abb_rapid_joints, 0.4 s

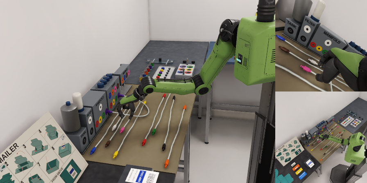R joints 11 23 94 -69 38, 551 -359 930, 9 -3 -100, 82 -56 9, 27, tips 16 26 124, 24 67 125, 7 67 125, -10 40 66. Torso joints 829. Base. Camera 787 977 1720, -20 -88 -43, -97 25 -6
MoveAbsJ [10.5,23.3,94.2,-69.0,37.8], vmax, fine, tool0;
g_MoveTo 26.7;
Set_thumb [15.6,25.7,124.3];
Set_index [23.6,67.2,125.1];
Set_middle [6.6,67.4,125.1];
Set_ring [-10.0,40.1,65.9];
Set_torso [828.5];
Set_base [0.0,0.0,0.0];

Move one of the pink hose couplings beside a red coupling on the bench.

MoveAbsJ [12.1,22.0,90.4,-66.8,36.8], vmax, fine, tool0;
g_MoveTo 25.9;
Set_thumb [14.6,26.7,124.3];
Set_index [23.5,67.1,125.1];
Set_middle [6.6,68.3,125.1];
Set_ring [-10.0,40.0,65.6];
Set_base [-0.1,0.0,0.0];
